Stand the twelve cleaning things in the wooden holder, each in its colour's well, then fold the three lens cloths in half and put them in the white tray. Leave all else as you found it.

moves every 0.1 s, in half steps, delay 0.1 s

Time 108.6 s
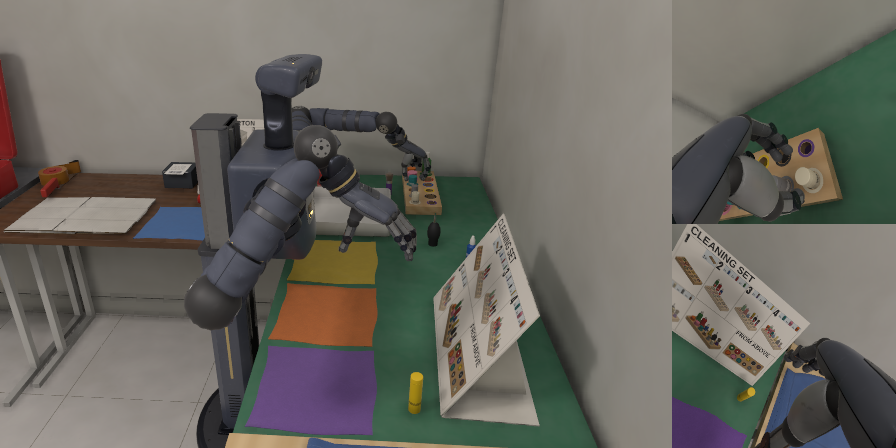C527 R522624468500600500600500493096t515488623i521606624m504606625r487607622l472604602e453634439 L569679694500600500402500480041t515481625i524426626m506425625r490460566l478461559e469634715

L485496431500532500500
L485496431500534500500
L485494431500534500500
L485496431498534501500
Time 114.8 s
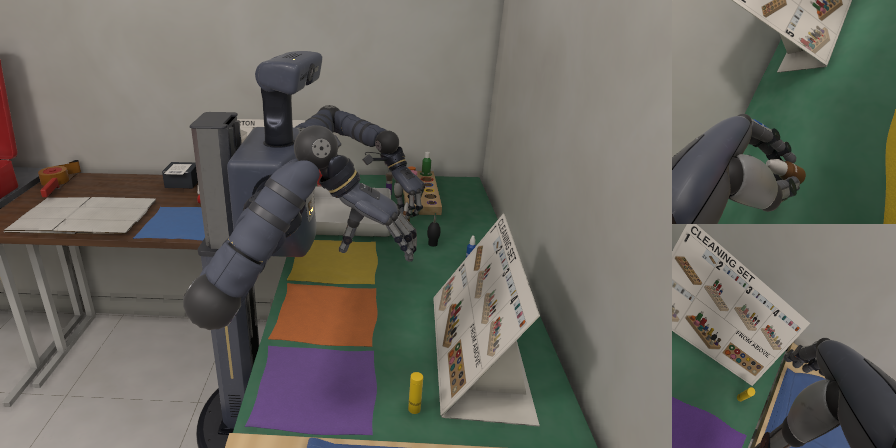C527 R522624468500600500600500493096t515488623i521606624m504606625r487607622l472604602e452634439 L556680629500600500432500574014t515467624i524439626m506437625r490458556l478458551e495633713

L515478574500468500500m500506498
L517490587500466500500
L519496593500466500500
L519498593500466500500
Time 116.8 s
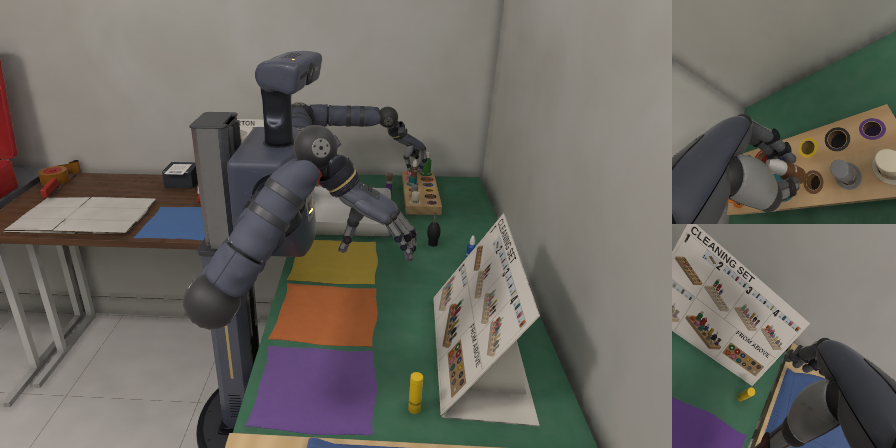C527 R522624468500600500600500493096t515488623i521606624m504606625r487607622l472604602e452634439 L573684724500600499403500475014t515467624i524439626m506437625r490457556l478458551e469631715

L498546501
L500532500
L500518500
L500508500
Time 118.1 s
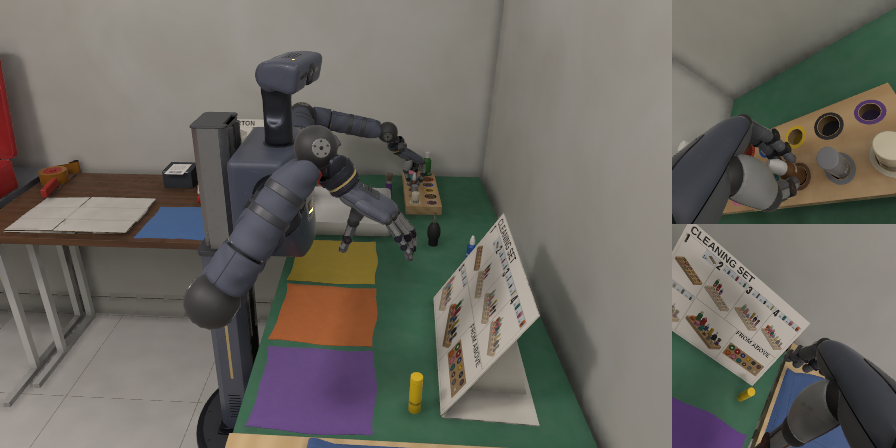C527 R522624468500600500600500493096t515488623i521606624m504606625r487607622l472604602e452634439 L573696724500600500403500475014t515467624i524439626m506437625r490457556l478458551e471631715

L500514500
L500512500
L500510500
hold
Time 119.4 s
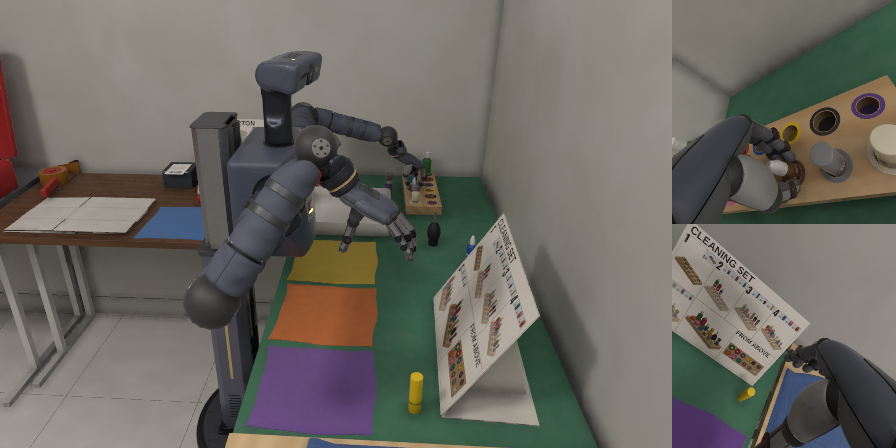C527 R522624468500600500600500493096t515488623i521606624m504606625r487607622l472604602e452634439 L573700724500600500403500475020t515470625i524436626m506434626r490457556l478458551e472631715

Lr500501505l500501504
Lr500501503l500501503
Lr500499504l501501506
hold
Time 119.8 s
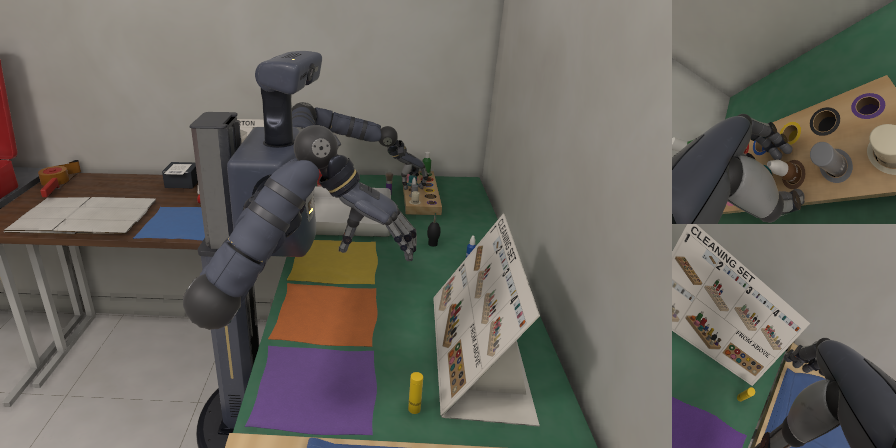C527 R522624468500600500600500493096t515488623i521606624m504606625r487607622l472604602e452634439 L573700724500600500403500475044t515482625i524423626m506423626r490459560l478460554e472631715

Lr500499503
Lr500500502
hold
Lr500501501
Lr500501501
L500496500
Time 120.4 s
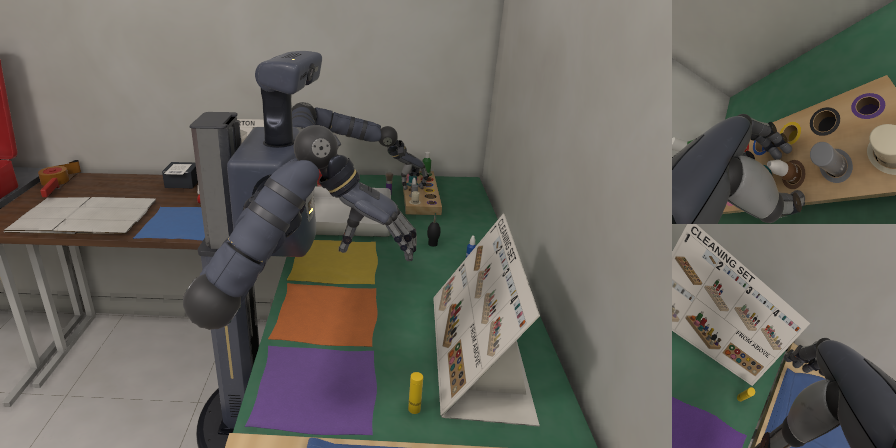C527 R522624468500600500600500493096t515488623i521606624m504606625r487607622l472604602e452634439 L573700724500600500403500475046t515483625i524423626m506422626r490459565l479461559e472631715

L500488500r500501501
L500476500
L500466500
L500454500
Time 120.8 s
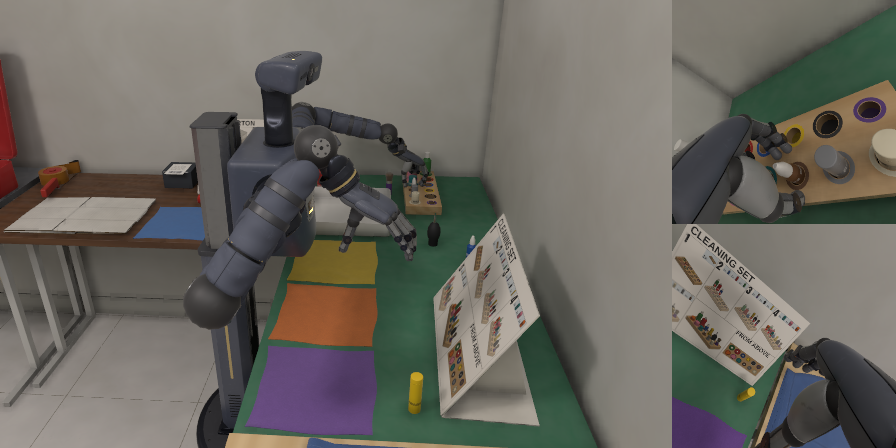C527 R522624468500600500600500493096t515488623i521606624m504606625r487607622l472604602e452634439 L573696724500600500403500475046t515483625i524423626m506422626r490460566l479461559e471631715

L499444498
L496436501
L491432504500498500500e484506501
L479446509499490498500
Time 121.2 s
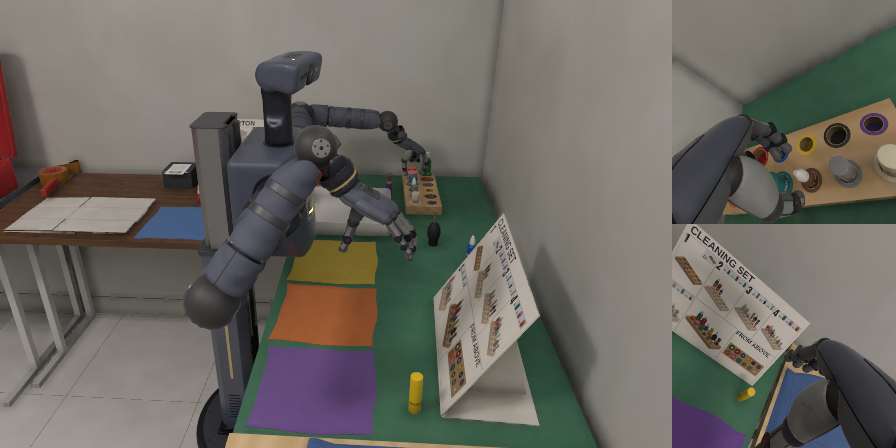C527 R522624468500600500600500493096t515488623i521606624m504606625r487607622l472604602e452634439 L572684724500600500403500475046t515483625i524423626m506422626r490460566l479461559e469630715

L467470512496478498500
L457492519494470499500
L451502520493470497500
L451504520493470497500
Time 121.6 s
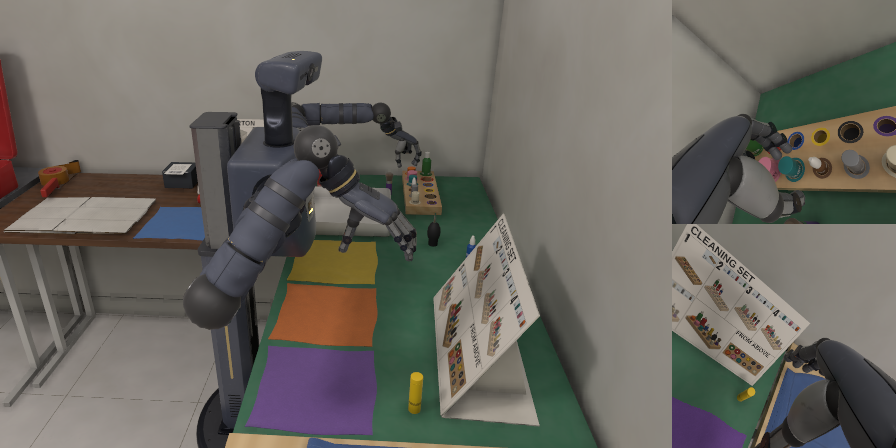C527 R522624468500600500600500493096t515488623i521606624m504606625r487607622l472604602e452634439 L565678727502600497409501459046t515483625i524423626m506422626r490460566l479461559e462631714

L455504518493470497500
L461504517494470499500
L467506512494474499500
L473508511496480498500
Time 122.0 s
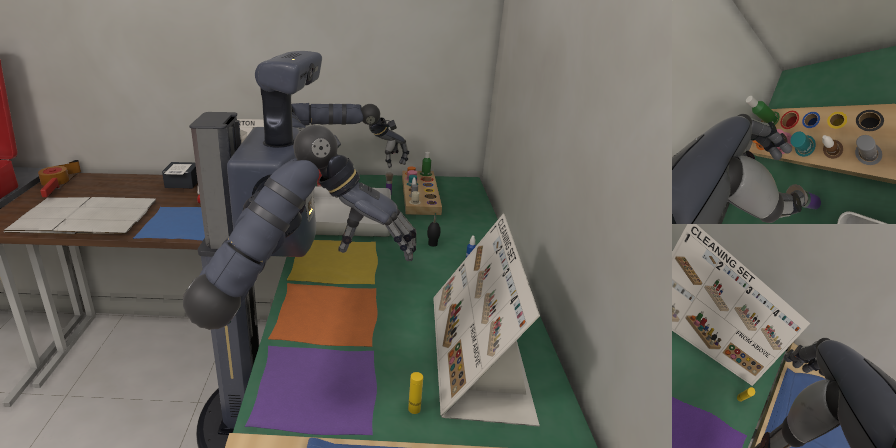C527 R522624468500600500600500493096t515488623i521606624m504606625r487607622l472604602e452634439 L556679731505600494420500440046t515483625i524423626m506422626r490460566l479461559e454630712

L473510511499488498500e477508494
L478512510e484504494
L489516505e493498497
L498516501e500500500
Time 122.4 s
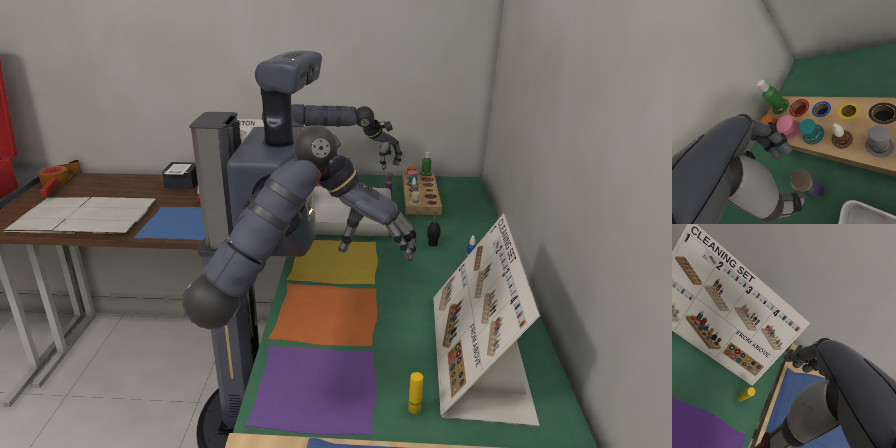C527 R522624468500600500600500493096t515488623i521606624m504606625r487607622l472604602e452634439 L551682733507599493425501434046t515483625i524423626m506422626r490460566l479461559e449630711

L502508499
hold
hold
hold
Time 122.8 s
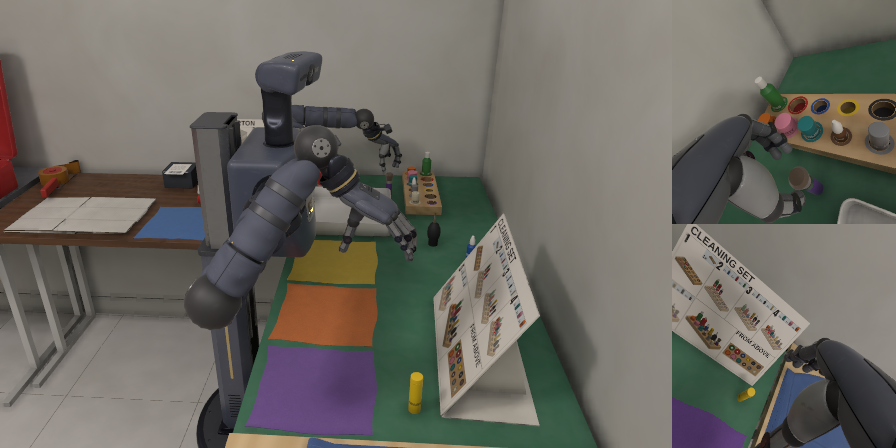C527 R522624468500600500600500493096t515488623i521606624m504606625r487607622l472604602e453634439 L551683733507600493425501434046t515483625i524423626m506422626r490460566l479461559e449630711

L500510500
L500522500498500501500
L498534501
L498538501
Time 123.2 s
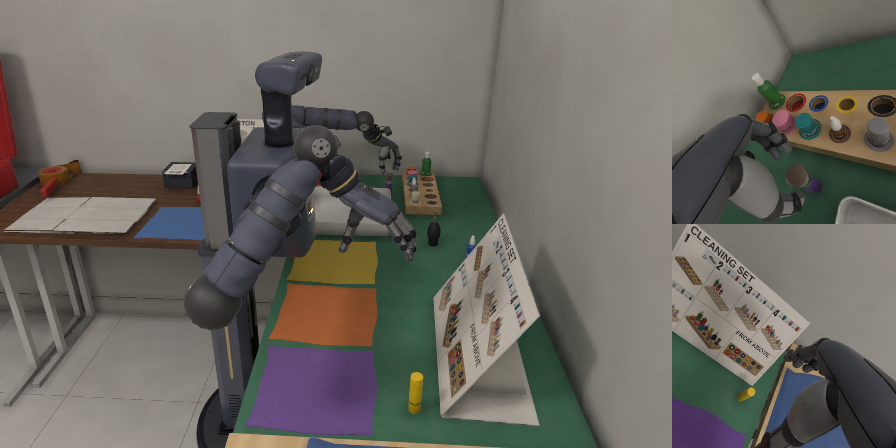C527 R522624468500600500600500493096t515488623i521606624m504606625r487607622l472604602e453634439 L551686733507599492425500434046t515483625i524423626m506422626r490460566l479461559e449630711

L498542501
L500542500
L500542500
L500538500
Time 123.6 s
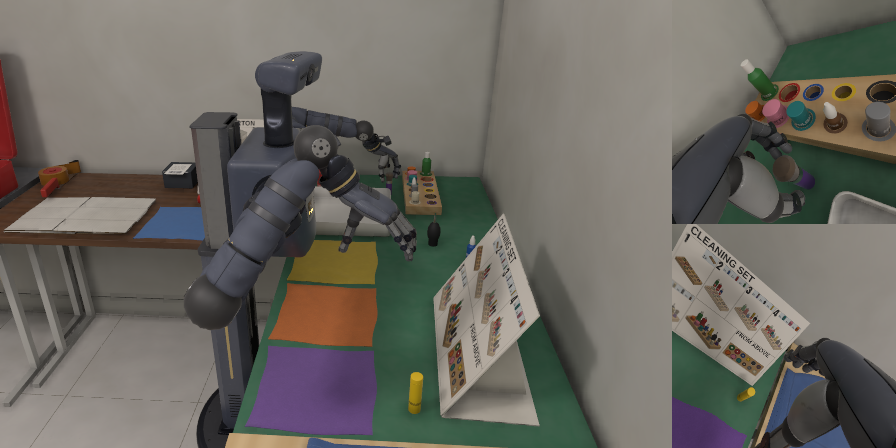C527 R522624468500600500600500493096t515488623i521606624m504606625r487607622l472604602e453634439 L551695733506599492425500434046t515483625i524423626m506422626r490460566l479461559e450630711

L500530500
L500520500e501508502
L500510500
hold
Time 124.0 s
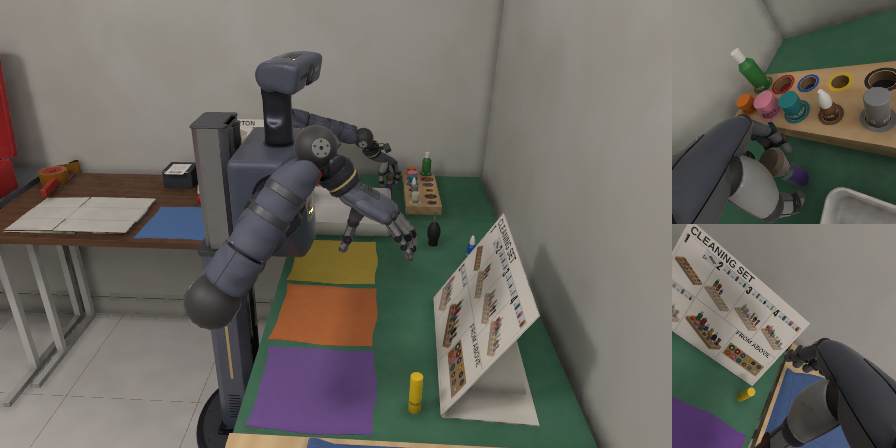C527 R522624468500600500600500493096t515488623i521606624m504606625r487607622l472604602e453634439 L551701733507599492424500434046t515483625i524423626m506422626r490460566l479461559e452630712

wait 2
Lt500494500i500506500m500506500
hold
Lt500494500i500506500m500506500
Lt500495500i500506500m500506500
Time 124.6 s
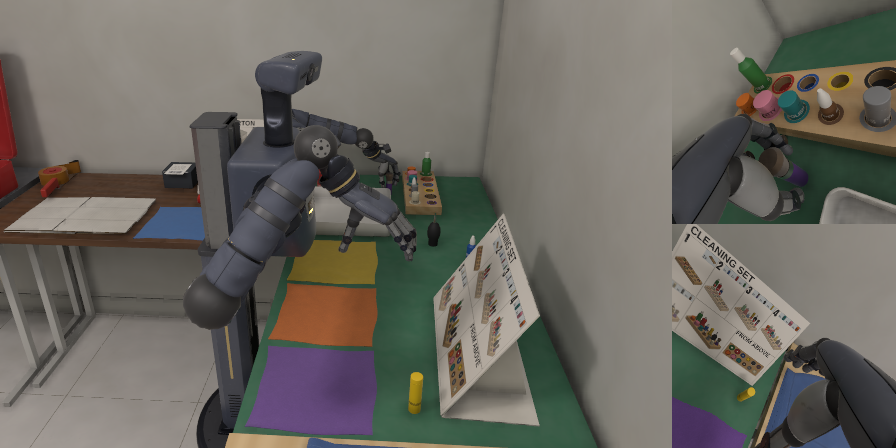C527 R522624468500600500600500493096t515488623i521606624m504606625r487607622l472604602e452634439 L551701733507599492425500434037t515479625i524427626m506427626r490460566l479461559e452631712

Lt500495500i500506500m500506500
Lt500495500i500507500m500506500
Lt500494500i500507500m500506500
Lt500494500i500507500m500506500
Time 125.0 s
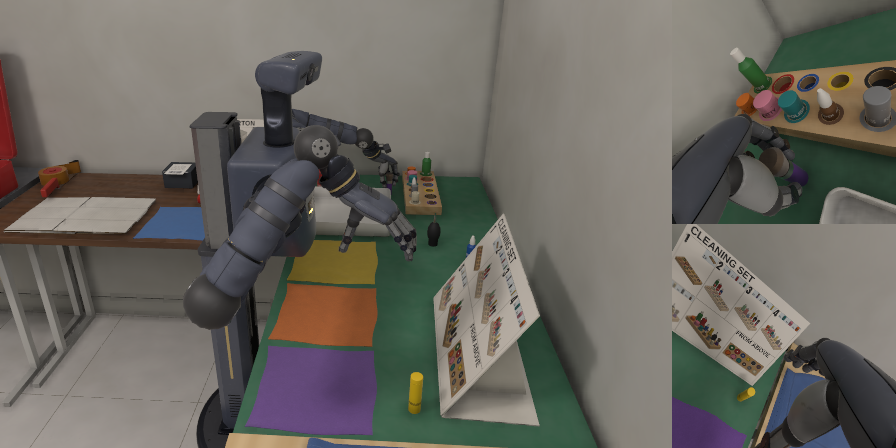C527 R522624468500600500600500493096t515488623i521606624m504606625r487607622l472604602e452634439 L551701733507599492425500434024t515473625i524434626m506434626r490460566l479461559e452631712

Lt500495500i500507500m500506500
Lt500497499i500503499m500501499
Lt500492497i499504498m500502498r500500499
Lt501487496i499505498m500504498r500500497l500500498
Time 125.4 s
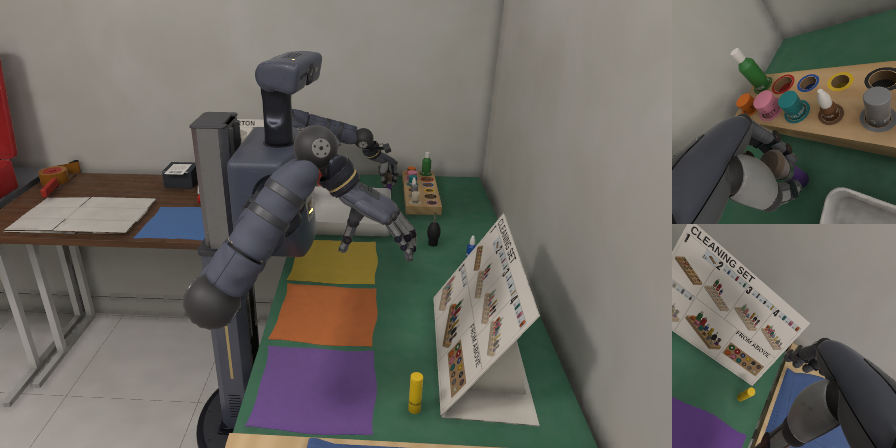C527 R522624468500600500600500493096t515488623i521606624m504606625r487607622l472604602e452634439 L551701733507599492425500434017t515471625i524440626m506438626r490460566l479461559e452631712

Lt501486496i498506498m500506498l501500497
Lr500500497
Lt502488497r500500497l501499497
Li499507498r500500497
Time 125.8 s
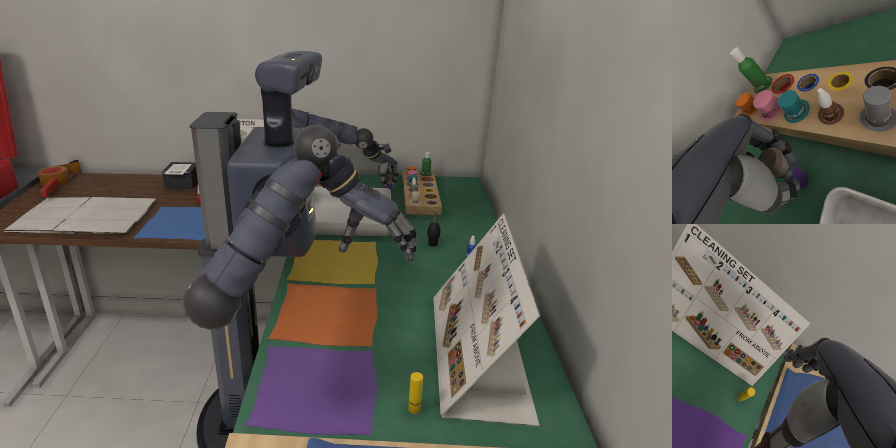C527 R522624468500600500600500493096t515488623i521606624m504606625r487607622l472604602e452634439 L551701733506599492425500434016t515469624i524439626m506438626r490460563l479461557e452631712

hold
Lr500500497l500500498
hold
L500494500
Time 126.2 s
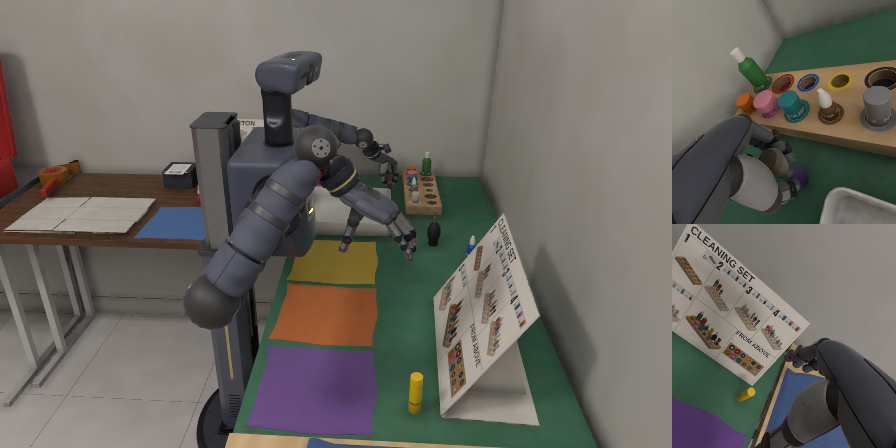C527 R522624468500600500600500493096t515488623i521606624m504606625r487607622l472604602e452634439 L551701733507599492425500434016t515469624i524439626m506438626r491460559l479460554e452631712

L500484500r500499498l500499498
L500470500
L500456500
L499444498r499499499l500499499
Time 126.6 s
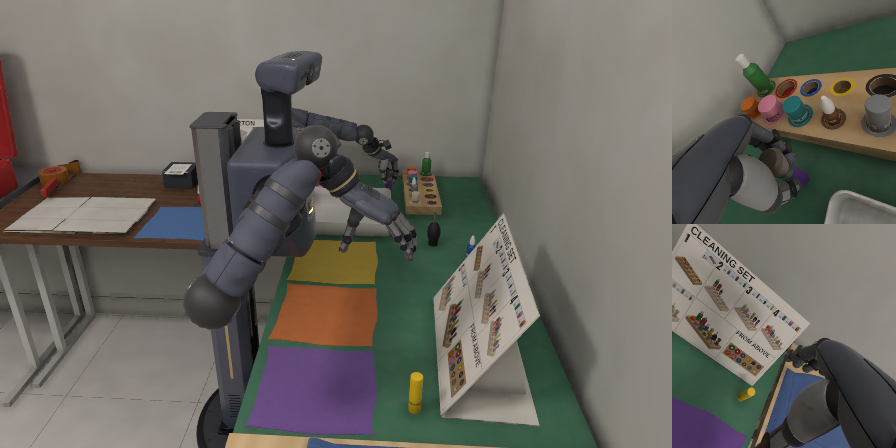C527 R522624468500600500600500493096t515488623i521606624m504606625r487607622l472604602e452634439 L551697733507599492425500434016t515469624i524439626m506438626r491459557l479460552e451630711

L499430498
L507422493
L520416479r500498499l500499500e512504504
L540430459e528508510
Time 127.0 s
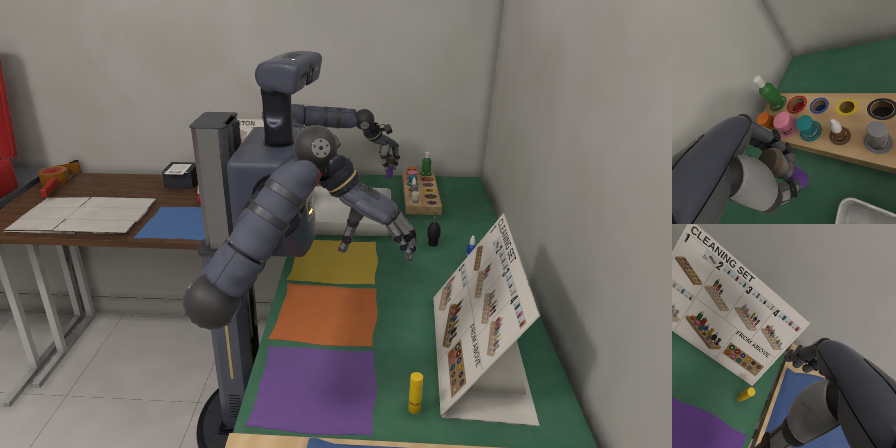C527 R522624468500600500600500493096t515488623i521606624m504606625r487607622l472604602e452634439 L551682732507599492425500434016t515469624i524439626m506438626r490459556l478459551e449629711

L558458442500502500500
L569484430500504500500
L571496426
L571498426500502500500
